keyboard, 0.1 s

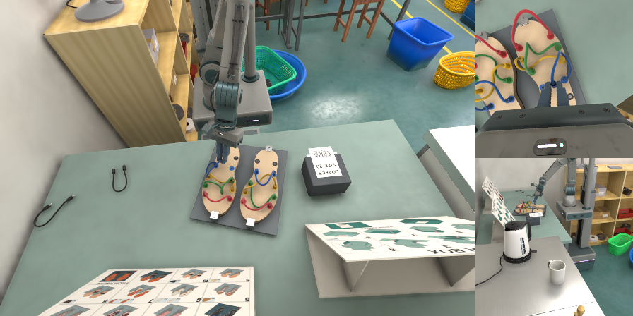R -99 636 442, -18 93 -33, -88 0 47, 10. Camera 1516, -6 82 57, 100 8 0

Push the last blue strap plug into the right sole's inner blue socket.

> d7 r1 s1 k3 e5 j2 x10
